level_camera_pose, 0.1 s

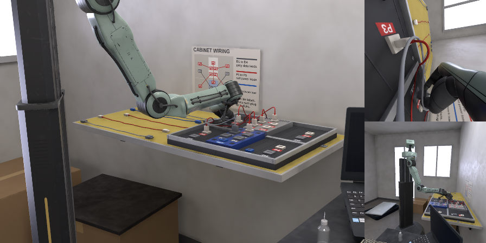R 193 476 1927, 45 69 57, -71 -10 69, 6, tips 13 40 147, 21 75 151, 9 54 76, -14 52 67. Base. Camera 531, -1 24 97, 100 2 0
R548619732545569557429490569006t500500500i500500500m500500500r500500500 B500500500

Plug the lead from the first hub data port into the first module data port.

R549621732545570556429490569000t512539483i509457479m500500501
